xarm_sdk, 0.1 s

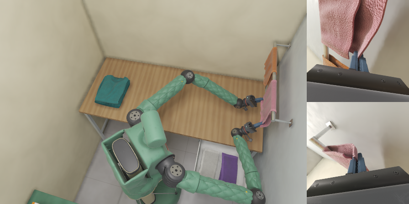R 861 -273 1122, 74 -34 58, 53 -24 -81, 3. L 1019 -129 1126, 55 -60 58, 39 -43 -81, 3. Base. Camera -106 -579 2698, 21 50 -84, 85 -52 -10
right.set_servo_cartesian([861.3, -272.6, 1121.7, -54.3, -0.1, -114.6])
right.set_gripper_position(24)
left.set_servo_cartesian([1019.1, -129.4, 1126.2, -54.2, -0.2, -137.7])
left.set_gripper_position(27)
base.move(0.0, 0.0, 0.0)

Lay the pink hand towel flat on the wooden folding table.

right.set_servo_cartesian([846.8, -257.3, 1129.0, -59.7, 0.0, -114.1])
right.set_gripper_position(22)
left.set_servo_cartesian([1006.0, -112.8, 1131.5, -59.6, 0.2, -137.7])
left.set_gripper_position(35)
base.move(0.1, 0.0, 0.0)
